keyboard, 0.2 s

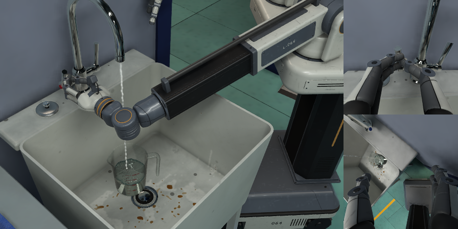R -39 679 1234, -29 92 -27, -3 28 96, 126, tips 0 -75 146, 12 74 147, -12 74 147. L -261 730 937, -70 0 71, 71 1 70, 0, tips 0 5 145, 12 -1 144, -12 -4 146. Camera 1140, 2 67 74, 100 -4 0

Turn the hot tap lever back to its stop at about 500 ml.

L> a12 r6 w10
